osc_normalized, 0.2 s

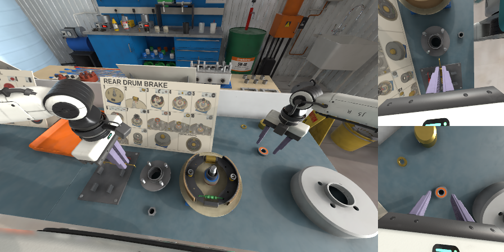R 512 -310 56, 0 0 -100, -64 -77 0, 64. L 324 254 138, 0 1 -100, -100 0 0, 9. Base. Head 6 47. Camera 149 9 537, 68 7 -73, 11 -99 0

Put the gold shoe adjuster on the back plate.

[0.000, 0.000, 0.000, 0.000, 0.000, 0.000, -0.01, -0.030, -0.282, 0.083, 0.000, 0.000, 0.000, 1.00, 0.000, 0.000, 0.000, 0.000, 0.000]
